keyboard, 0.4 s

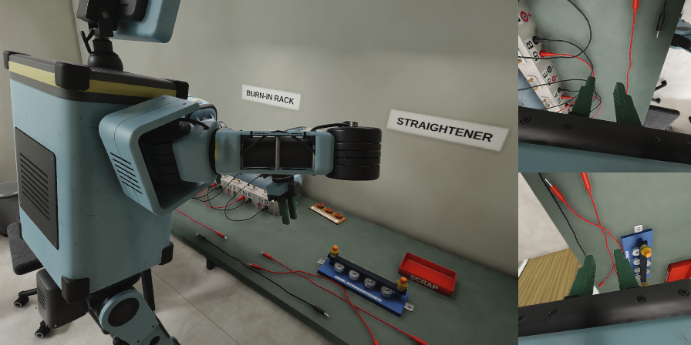R 122 458 722, 24 96 -16, 65 -4 76, 28. L -138 458 937, -6 96 27, -81 11 -57, 28. Base. Camera 641, 3 40 92, 100 -7 0

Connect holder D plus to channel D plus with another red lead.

R> d3 s11 e3 L> a4 s8 q2 j1
